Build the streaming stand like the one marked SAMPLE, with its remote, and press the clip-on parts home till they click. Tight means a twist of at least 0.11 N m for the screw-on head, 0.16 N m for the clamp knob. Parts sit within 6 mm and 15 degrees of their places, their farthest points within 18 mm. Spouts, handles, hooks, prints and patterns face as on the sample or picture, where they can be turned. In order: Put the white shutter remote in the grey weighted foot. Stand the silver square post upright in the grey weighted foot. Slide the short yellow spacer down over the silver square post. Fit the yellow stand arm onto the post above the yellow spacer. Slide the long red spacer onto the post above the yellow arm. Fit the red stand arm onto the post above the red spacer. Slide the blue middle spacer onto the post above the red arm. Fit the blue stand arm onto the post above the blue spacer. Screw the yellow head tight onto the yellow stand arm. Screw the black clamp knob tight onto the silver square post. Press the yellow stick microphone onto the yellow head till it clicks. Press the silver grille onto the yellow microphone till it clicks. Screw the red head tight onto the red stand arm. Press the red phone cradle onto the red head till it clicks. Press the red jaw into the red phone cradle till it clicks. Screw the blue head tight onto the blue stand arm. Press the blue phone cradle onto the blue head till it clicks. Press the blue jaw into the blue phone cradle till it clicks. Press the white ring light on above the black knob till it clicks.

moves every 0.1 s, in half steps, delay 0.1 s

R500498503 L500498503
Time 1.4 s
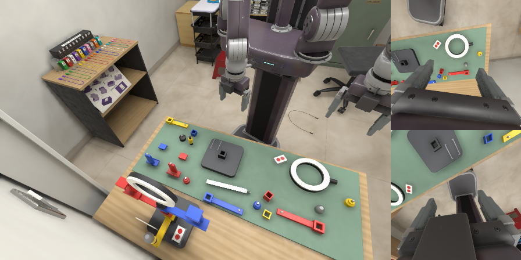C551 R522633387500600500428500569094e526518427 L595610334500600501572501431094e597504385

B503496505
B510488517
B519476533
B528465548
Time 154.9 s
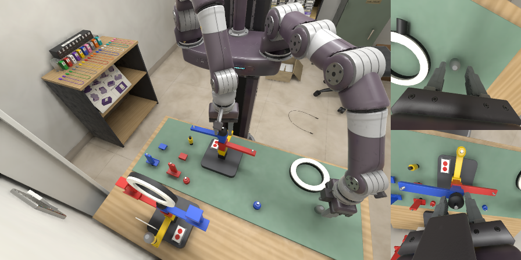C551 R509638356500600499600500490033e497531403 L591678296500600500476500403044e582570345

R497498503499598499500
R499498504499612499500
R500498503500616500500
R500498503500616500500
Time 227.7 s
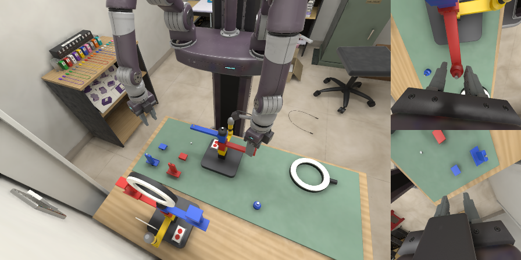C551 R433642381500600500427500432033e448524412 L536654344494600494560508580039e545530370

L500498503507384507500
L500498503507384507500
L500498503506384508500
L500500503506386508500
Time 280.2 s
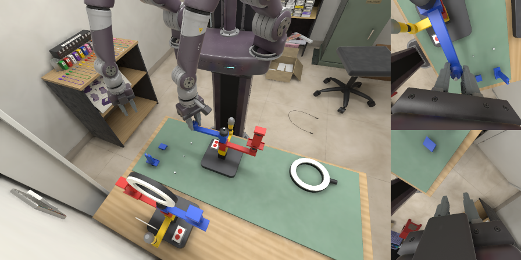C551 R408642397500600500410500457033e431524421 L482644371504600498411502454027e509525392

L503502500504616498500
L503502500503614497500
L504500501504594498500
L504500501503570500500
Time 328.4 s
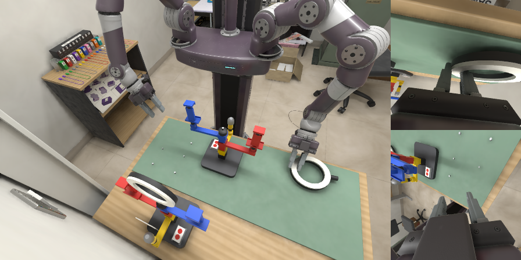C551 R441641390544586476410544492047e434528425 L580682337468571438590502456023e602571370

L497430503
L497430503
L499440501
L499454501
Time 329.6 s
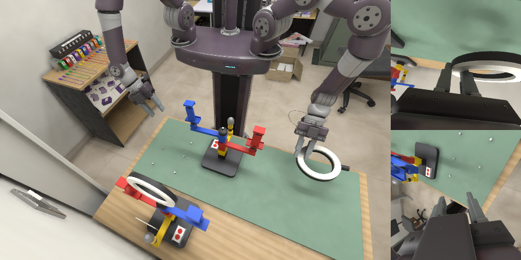C551 R441639390544586476410544492047e434527425 L579661337467571437589502455023e600551373

R499448504e499450499 L500448503e499448499
R499446501e500448500 L499446501e499446499
R499452501e499454499 L499452501e499452499
R500466503e497466497 L500464503e500466497
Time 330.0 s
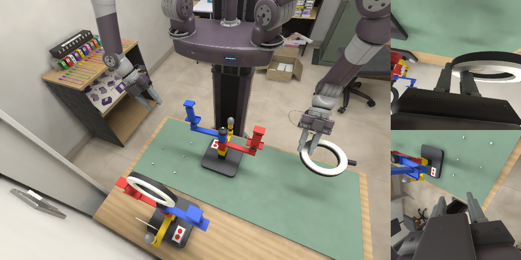C551 R441629390544586476410544492047e434517425 L579651337467571438589502455023e600541373

L500482503
R500496503 L500494503499500499500
hold
hold
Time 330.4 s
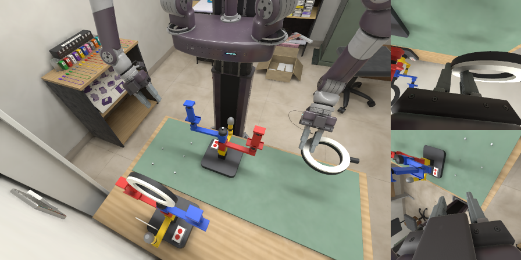C551 R441626390544586476410544493047e434513424 L579648337468571437589502455023e600537372

hold
L496482504506488500500
L490466505513474501500
L482444508519456504500
L475428512519440506500
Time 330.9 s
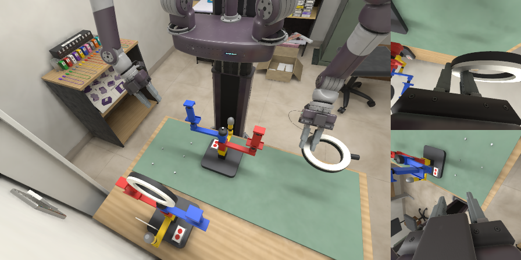C551 R441626390544586476410544493047e434513424 L579645337473574438593504464023e596532372

L465420517514430505500
L458420518509426505500
L448424520499424504500
L440428523490424505500
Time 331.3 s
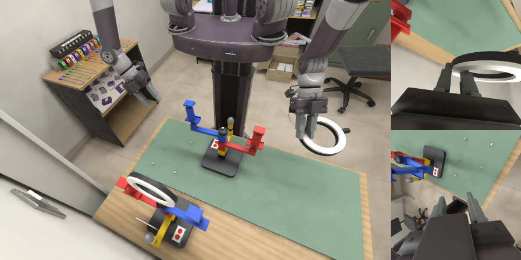C551 R441626390544586476410544493047e434513424 L573630340500580440599509511023e574513374

L426434526478426506500
L413440528466432510500
L405446531454440511500
L401450530444450516500
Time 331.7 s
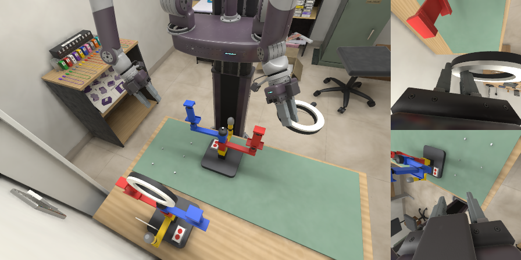C551 R441626390544586476410544493047e434513424 L559616345529572437580518558023e543504383

L402452529437460520500
L406452527434468523500
L410454526430476528500
L413454525429484532500
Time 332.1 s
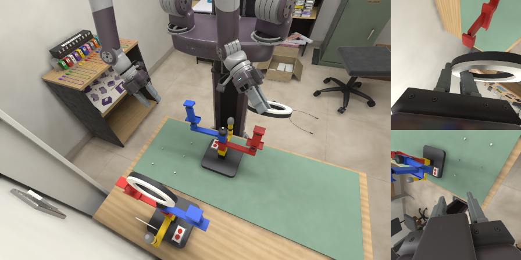C551 R441626390544586476411544492047e434513424 L539606350543547423556554564023e517509398

L416456523430494536500
L419456522432500538500
L423460521435504537500
L430462519440508537500
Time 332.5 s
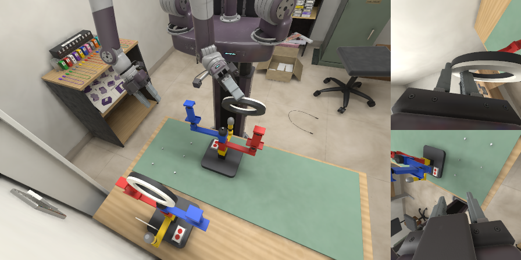C551 R441626390544586476411544492047e434513424 L524598355542520411537586536023e504518410

L447470516454510531500
L465480511468510522500
L483488506482506510500
hold
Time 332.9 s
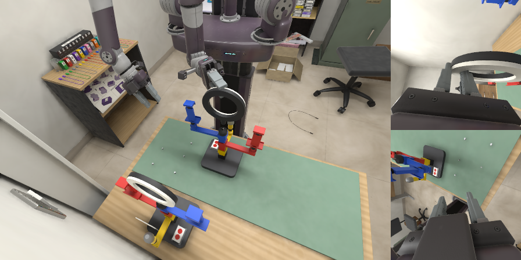C551 R441626390545586476411544492047e434513424 L510591359535493407513599498023e499526415

L503498500499500501500
hold
hold
hold
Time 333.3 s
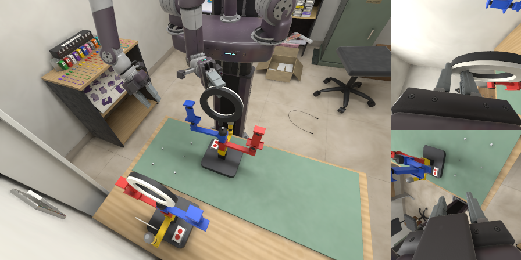C551 R441626390545586476411544492047e434513424 L509590359534491407512599495023e498527415

hold
L504498501
L506498500
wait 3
L511496497500500503500
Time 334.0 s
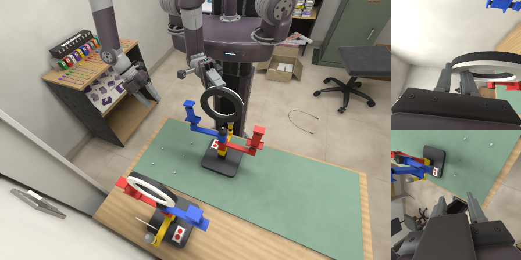C551 R441626390545586476411544492047e434513424 L509590359534491407512599495023e498527415

L517494491
L515500492500500503500
L510510495501500501500
L504516498
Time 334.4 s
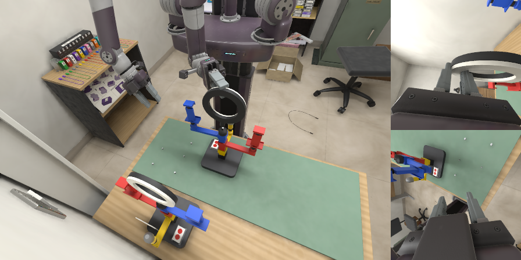C551 R441626390545586476411544492047e434513424 L511590357534492406510599495023e499526414

L503516500
L503514503
L503512503
L503510503
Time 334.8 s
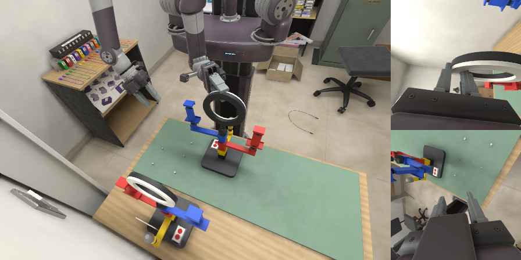C551 R441626390545586476411544492047e434513424 L511594357534492406510599495023e498529413

L503506500
L503504500
hold
hold
L504506501
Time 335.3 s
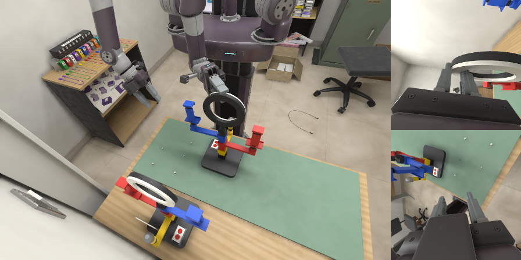C551 R441626391545586476411544492047e434513424 L511594357534492407510599495023e498530413

L506510500
hold
L503506500
hold
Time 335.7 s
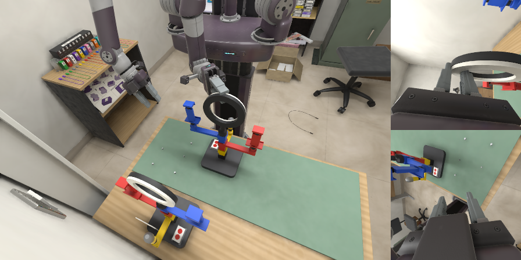C551 R441626391545586476411544492047e434513424 L511595357534491407510599494023e497531413

hold
L504516498509500503500
L503526500510500504500
L503526500510500504500
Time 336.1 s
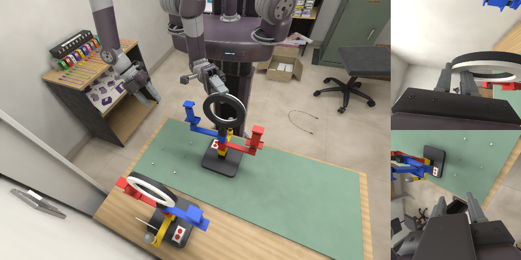C551 R441626391545586476411544492047e434513424 L511595357534491407510599494023e497531413

hold
hold
hold
L503510497507502501500
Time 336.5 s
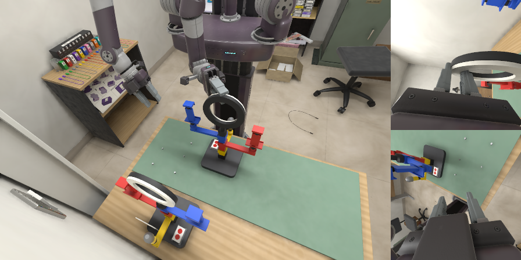C551 R441626391545586476411544492047e434513424 L511596357535491407510599494023e497533413

L503502497503502500525
L503500497
hold
hold
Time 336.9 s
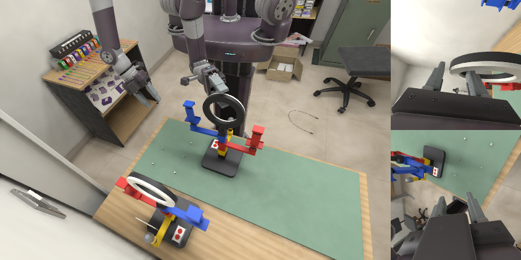C551 R441626390545586476411544492047e434513424 L511597357534492406510599495048e497533413

L504498504
hold
hold
hold
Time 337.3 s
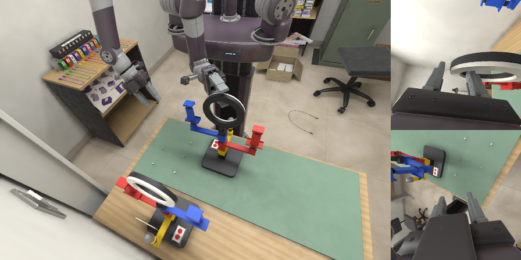C551 R441626391545586476411544492047e434513424 L511596357534492406510599495048e497532413

hold
hold
B496498500
B485494500
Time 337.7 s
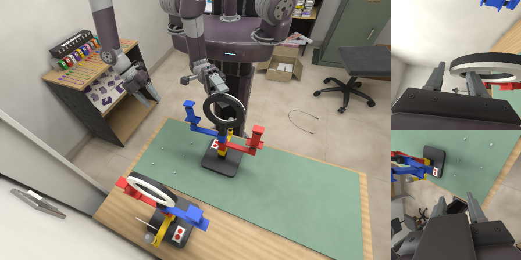C551 R441626390545586476411544492047e434513424 L511596357534493406510599496048e497532413

B470488500
B459483500
B456482500
B463485500
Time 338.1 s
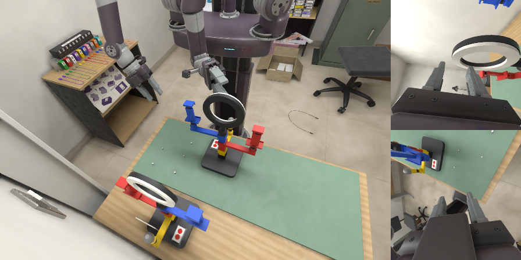C551 R442626404544586477410544492047e434512436 L512596370534493406509599496048e498531425

B476491500
hold
hold
hold
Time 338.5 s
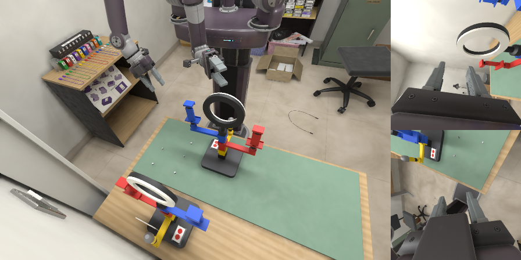C551 R442626415544586476411544492047e435513447 L513596381534492406510599495048e499532436

hold
hold
hold
hold
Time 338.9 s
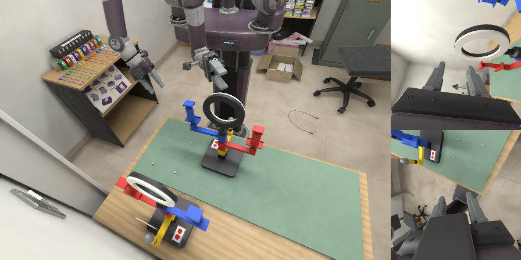C551 R442626413545586476411544492047e435513447 L513596379534493406510599496048e498532436

hold
hold
hold
hold
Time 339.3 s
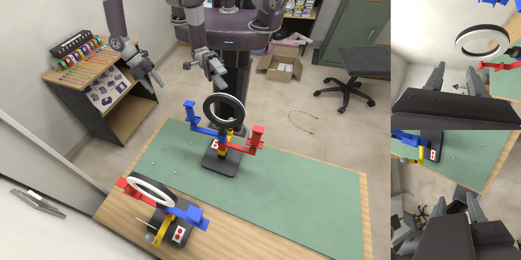C551 R442626413545586476411544492047e435513447 L513597379534493406510599496048e498532436

hold
hold
hold
hold
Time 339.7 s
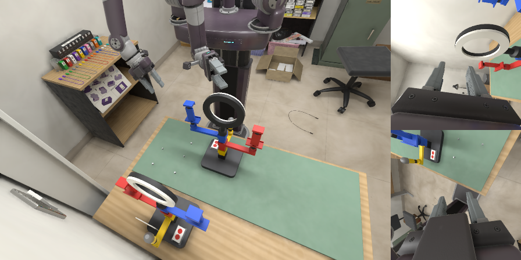C551 R442626413545586476411544492047e435513447 L513596380534492406510599496048e498532436

hold
hold
hold
hold
hold
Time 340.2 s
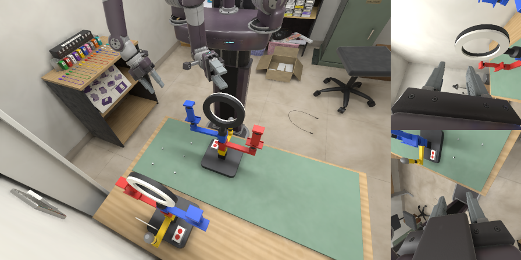C551 R442626413545586476411544492047e435513447 L513596379534493406510599496048e498532436

hold
hold
hold
hold
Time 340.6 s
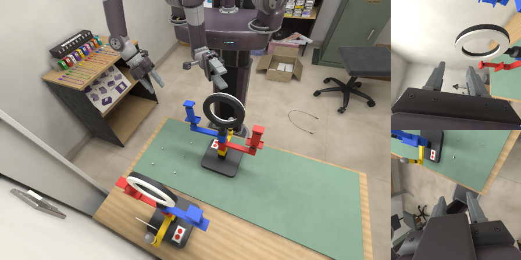C551 R442626413545586476411544492047e435513447 L513596379534493406510599496048e498532436

done
